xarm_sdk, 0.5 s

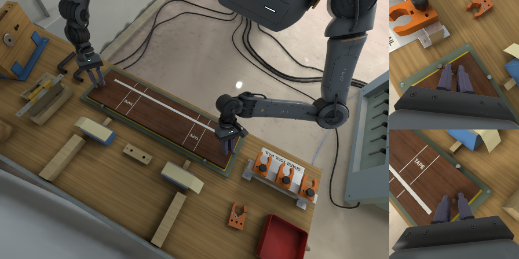R 465 -454 42, 31 48 -82, 84 -54 1, 23. L 415 195 44, 35 45 -82, 79 -61 0, 17. Base. Camera 760 138 812, -41 -13 -90, -52 85 11
right.set_servo_cartesian([465.4, -453.5, 42.5, 179.6, -34.9, 57.6])
right.set_gripper_position(204)
left.set_servo_cartesian([415.0, 195.3, 44.4, 179.8, -34.6, 52.7])
left.set_gripper_position(152)
base.move(0.0, 0.0, 0.0)

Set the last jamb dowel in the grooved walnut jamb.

right.set_servo_cartesian([465.4, -452.5, 42.5, 179.5, -34.8, 57.7])
right.set_gripper_position(4)
left.set_servo_cartesian([415.5, 195.4, 44.4, 180.0, -34.8, 52.5])
left.set_gripper_position(221)
base.move(0.0, 0.2, 0.0)
